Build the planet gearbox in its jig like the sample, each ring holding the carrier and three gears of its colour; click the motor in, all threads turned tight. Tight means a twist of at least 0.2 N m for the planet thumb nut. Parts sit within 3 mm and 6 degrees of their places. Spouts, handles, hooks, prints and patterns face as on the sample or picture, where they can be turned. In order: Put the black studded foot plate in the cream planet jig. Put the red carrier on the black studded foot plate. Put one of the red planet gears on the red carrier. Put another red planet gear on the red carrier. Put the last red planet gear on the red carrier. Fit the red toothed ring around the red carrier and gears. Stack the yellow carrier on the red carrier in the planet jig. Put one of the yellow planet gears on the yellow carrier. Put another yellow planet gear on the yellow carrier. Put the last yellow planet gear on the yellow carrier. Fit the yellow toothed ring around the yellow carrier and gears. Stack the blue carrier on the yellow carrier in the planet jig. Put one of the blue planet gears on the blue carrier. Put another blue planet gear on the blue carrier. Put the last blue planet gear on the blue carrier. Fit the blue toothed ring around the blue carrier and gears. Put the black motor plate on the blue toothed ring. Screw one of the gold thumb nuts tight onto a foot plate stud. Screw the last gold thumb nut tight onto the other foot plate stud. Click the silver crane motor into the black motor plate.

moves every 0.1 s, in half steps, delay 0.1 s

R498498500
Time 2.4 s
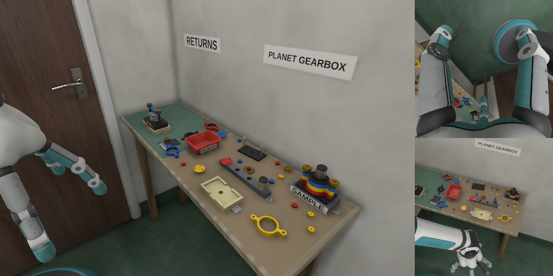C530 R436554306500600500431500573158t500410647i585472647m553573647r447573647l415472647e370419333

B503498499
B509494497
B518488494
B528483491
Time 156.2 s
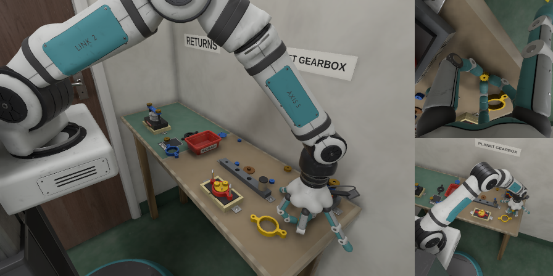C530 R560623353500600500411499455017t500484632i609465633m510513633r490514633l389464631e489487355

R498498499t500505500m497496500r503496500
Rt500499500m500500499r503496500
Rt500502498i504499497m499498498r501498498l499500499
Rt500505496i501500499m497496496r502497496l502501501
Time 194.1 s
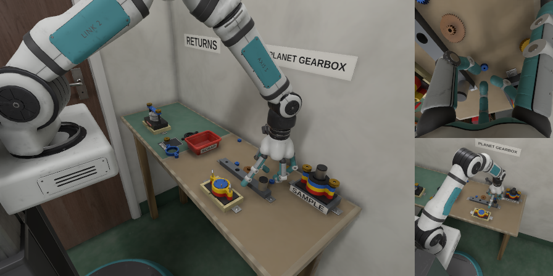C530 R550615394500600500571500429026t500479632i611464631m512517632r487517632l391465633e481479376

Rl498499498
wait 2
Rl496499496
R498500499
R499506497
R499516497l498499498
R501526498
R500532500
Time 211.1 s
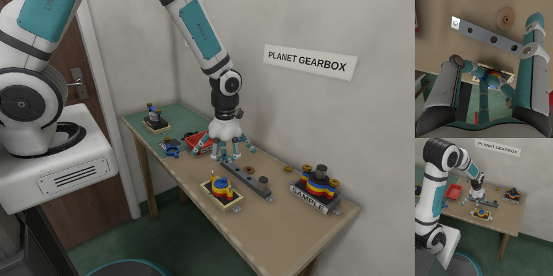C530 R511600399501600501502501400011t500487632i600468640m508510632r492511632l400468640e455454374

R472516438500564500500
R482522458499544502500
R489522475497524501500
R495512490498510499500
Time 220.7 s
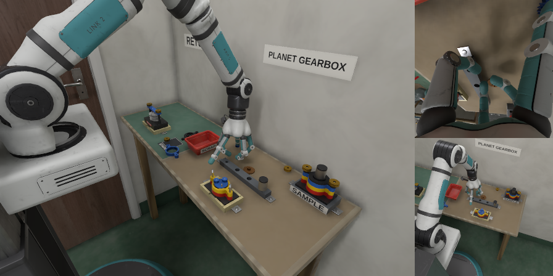C530 R522615422495598479586494449026t500479633i613463629m512516632r488517632l387464629e470477397

R499486497
R499488497
hold
hold
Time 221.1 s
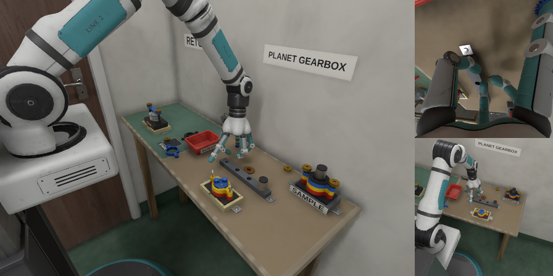C530 R522614422495598479586493449026t500479633i612464630m512516633r488517632l387464629e469476397

hold
R501488498500498500500
R500480500502496501500
R503482511506484502500
R507488525509468505500
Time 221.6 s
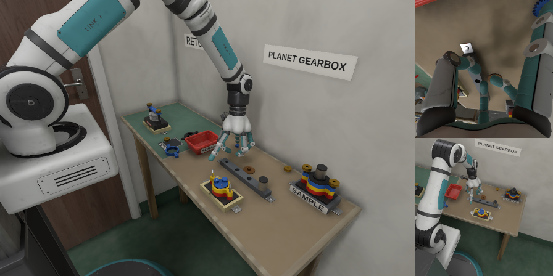C530 R522612422495598479587494451026t500479633i612464630m512516632r488517632l387464629e469475396

R512492548513450506500
R513496565517434507500
R515498576519426506500
R518500580518424504500
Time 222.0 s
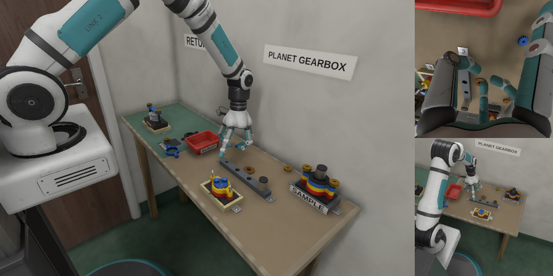C530 R524610432497599486599501483026t500479633i612464630m512516633r488517632l387464629e468475398

R517506571516428501500
R513512557515438501500
R509516537511456499500
R505518518507474498500
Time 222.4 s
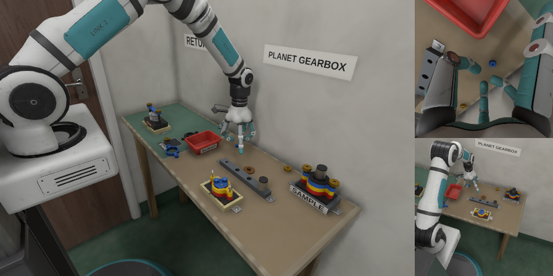C530 R527611446499600496595502530026t500479633i612464630m512516633r488517632l387464629e469480403

R501512504504488499500
R498504499
hold
hold
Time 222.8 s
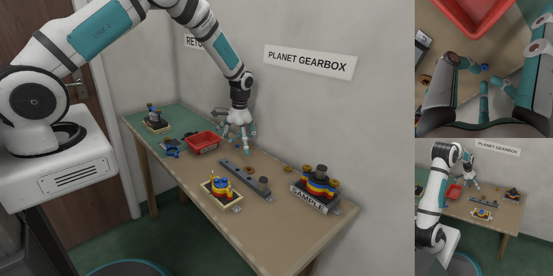C530 R528615451500600500589500546026t500479633i612464630m512516633r488517632l387464629e470482404

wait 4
R501500498
R501506498
R501514498
R501524498
R500532500
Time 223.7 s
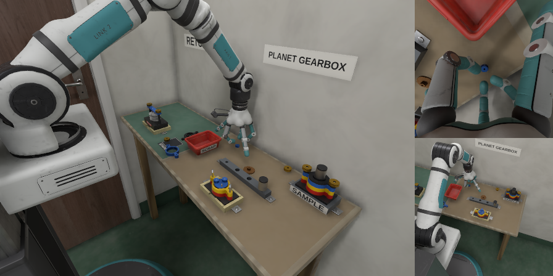C530 R528616451500600500589500546026t500479633i612464630m512516633r488517632l387464629e470484404

R498526499
R501516498t500502500i501499499m499499500r501499500
R501508498t500505500m497496500r503496500
R499506497t500505500
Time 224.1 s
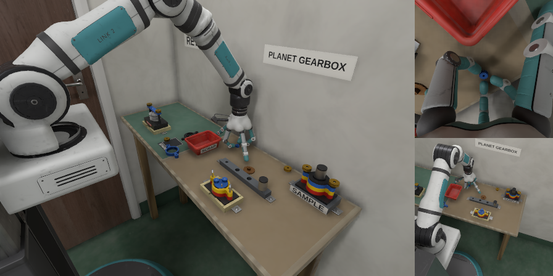C530 R528622451500600500589500546025t500479633i611464631m512516633r488517633l387464629e472487405

Rt500505500i501500499m497496500r503496500
Rt500505500m497496500r503496500
Rt500505500m497496500r503496500
Rt500501500m499500500r500499500
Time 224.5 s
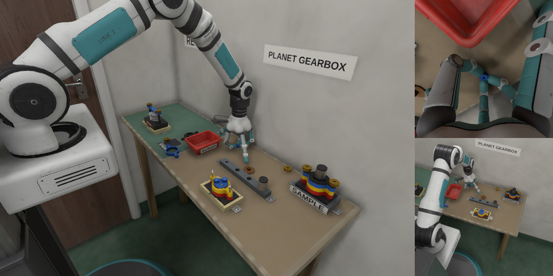C530 R528623451500600500589500546014t500485633i612464630m509512633r491512633l387464629e472488406

Rt500502497i501500499m498498497r501498497
Rt500505495i498501502m497496495r503496495l504501503
Rt500507494i495502504m496495495r504495495l507502506
Ri493502506
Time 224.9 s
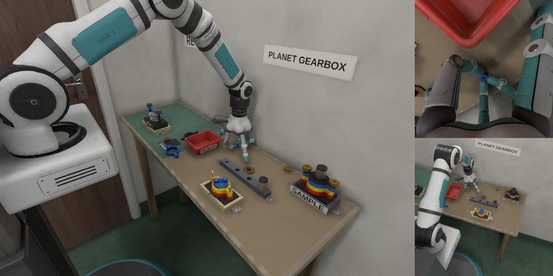C530 R528623451500600500589500546012t500486633i611464631m508511633r492511633l387464630e472488406

Rt500506496i493502505m497496497l506502505
R501490498i494502505l506502505
R501480496500502500500i494502505l506502505
R498458493500506500500i494502504l506502504
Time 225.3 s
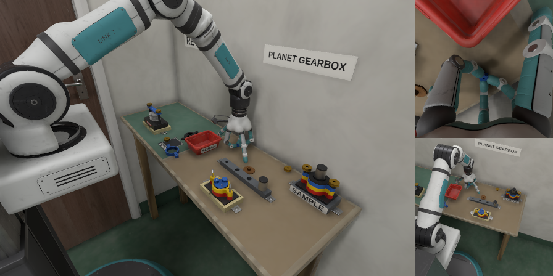C530 R528622451500600500589500546011t500487632i605466636m508511632r492511632l395466636e472487406

R495436488500516500500
R493422475501536498500
R488428458500554500500i496501502l505501503
R484446444500570500500i495501503l506502503
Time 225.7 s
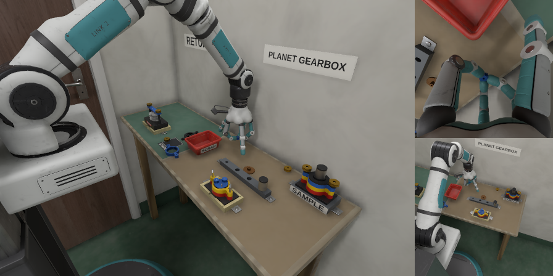C530 R528610448500600500594500533011t500487632i598468641m508511632r492511632l401468640e468479402

R482468433500580500500
R482486427500584500500i496501502l504501502
R480496426499584502500l504501502
R480498426499584502500
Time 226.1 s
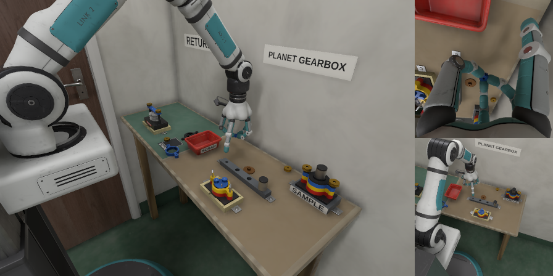C530 R524603435501600500597500477011t500487632i594469643m508511632r492511632l407470643e464469393

R478498426498584499500i498501501l503501501
R478498426498586499500
R479498424500586500500
R480498424500584500500
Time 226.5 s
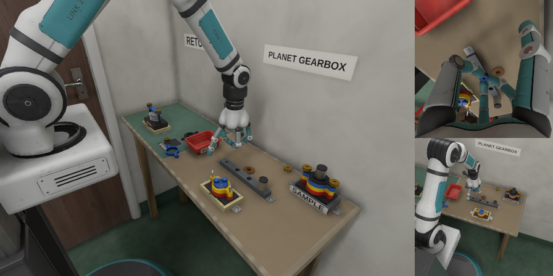C530 R520603420500600500565500424011t500487632i591470644m508511632r492511632l411471645e462463386

R480498426498584499500
R477500427498584499500
R478498426500584500500
R478498426500584500500
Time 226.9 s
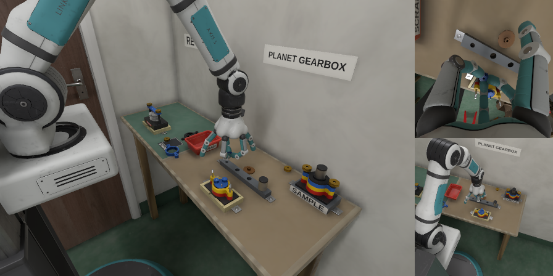C530 R515603404500600500508500400011t500487632i591471645m508511632r492511632l411471645e460459379

R480498426500584500500
R479498428498584499500
R479500430497584501500
R482500439500578500500
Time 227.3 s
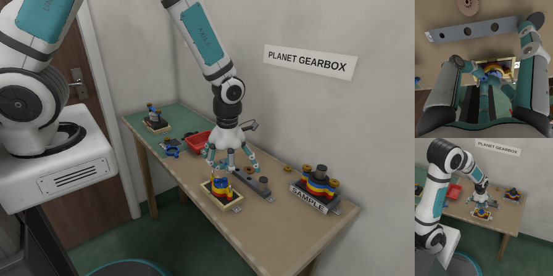C530 R511603388500600500448500414011t500487632i591471645m508511632r492511632l411471645e457455371

R487504450500566500500
R490508467498546499500
R494514481498526499500
R496510492500512500500
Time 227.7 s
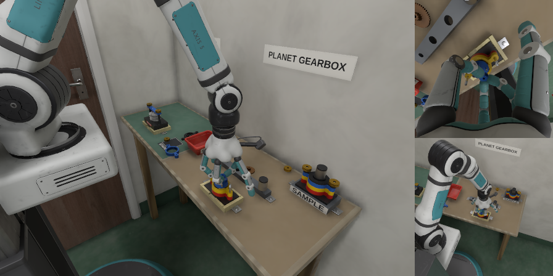C530 R508604378500600500414500449011t500487632i591471645m508511632r492511632l411471645e457454367

hold
hold
hold
hold
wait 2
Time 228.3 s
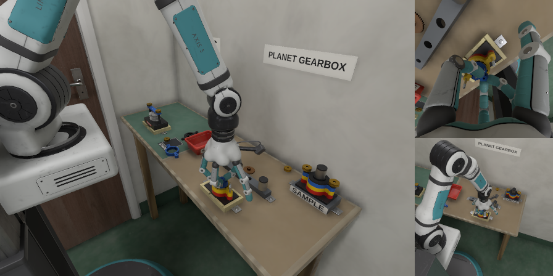C530 R508605377500600500412500453011t500487632i591471645m508511632r492511632l411471645e458455367

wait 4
R498502499
R499506497500502500500
R501508498500504500500
R501508498
R499508497
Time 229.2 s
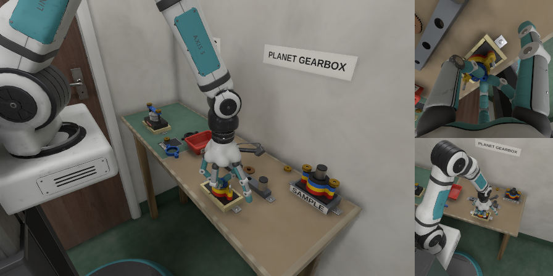C530 R508607377500600500411499454011t500487632i591471645m508511632r492511632l411471645e459455367

R499508497
R498508499
R498508499
R498508499
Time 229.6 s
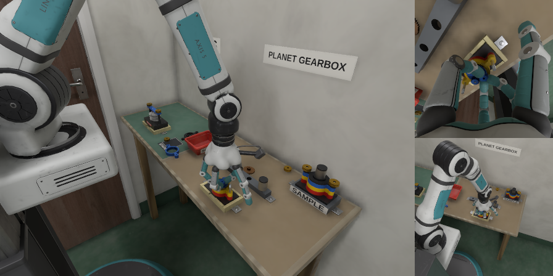C530 R508609377500600500411500455011t500487632i591471645m508511632r492511632l411471645e460457367

R499508497
R499506497t500505497i499500500r504495496
hold
R498500499
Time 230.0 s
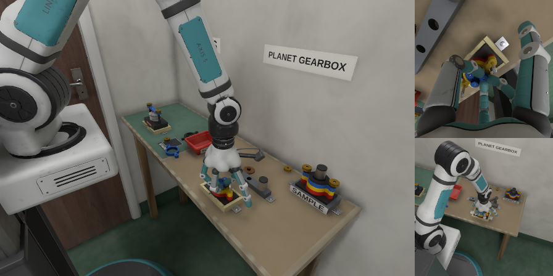C530 R508611377500600500411499455011t500487632i590471645m508511632r492511632l411471645e462458367

hold
hold
Rt500503498m498498498r502498498
R499496497t500499500m500499500r500499500
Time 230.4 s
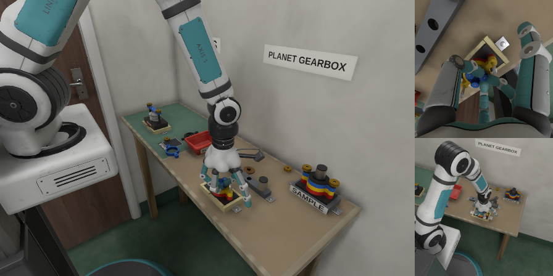C530 R508611377500600500411500455011t500487632i590471645m508511632r492511632l411471645e462458367

Rm500501500r500501500
R498496499m501501500r499501500
Rt500500499
Rt500499500m501501500r499501500
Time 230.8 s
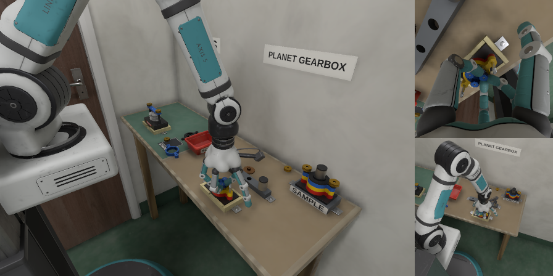C530 R508610377500600500411500455014t500485633i590471645m509512632r492512632l411471645e462458367

Rt500494500i501500499m503504500r497504500l498500499
Rt500493500i512496494m503505500r497504500l489496494
Rt500495500i516495490l484495491
Ri515495490
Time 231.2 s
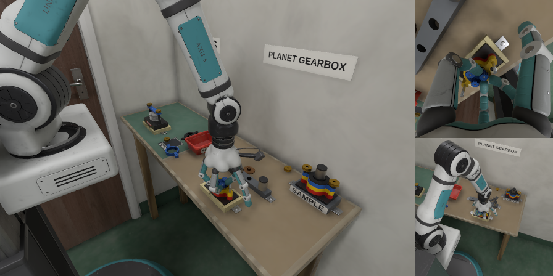C530 R508610377500600500411500455019t500482632i590471644m510514632r490514632l410471644e462457367

R499494497t500498500i510497492m502502500r498502500l488496491
R498486499t500495500i510497492m503505500r496505500l491497492
R497474501t500492500m505507500r494507500l493498494
R494462504500498500500t500490502i504499497m506509502r493509502
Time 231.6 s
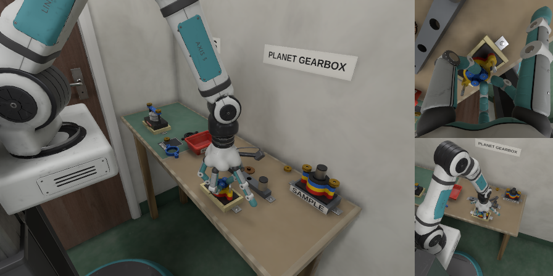C530 R508609377500600500411500455029t500477632i608465634m513518632r487518632l392465633e461457367

R490462511499492502500t500489506i504499496m507509506r493510506l498499498
R482476524499478502500t500489510i502499498m507510510r493510510
R471490539500458500500t500491509m506508510r494508510
R461496550500438500500
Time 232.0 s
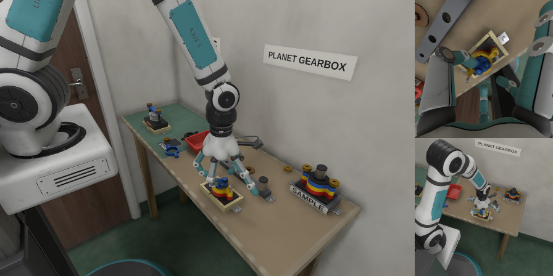C530 R506603379499600499413499451052t500466637i612464630m520527636r480527636l388464630e455453368

R456498559502424501500
R454500563502416501500t500499501
R454500563502414501500
R452498562502414501500
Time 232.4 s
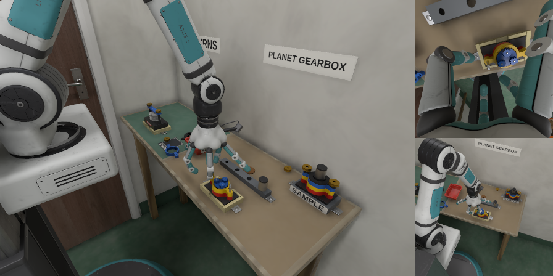C530 R497602392500600499453499412068t500459644i613463629m525534644r475534644l388463629e450452373

R452498562502416501500
R452498562502416501500
R452498562502414501500
R452498562502414501500
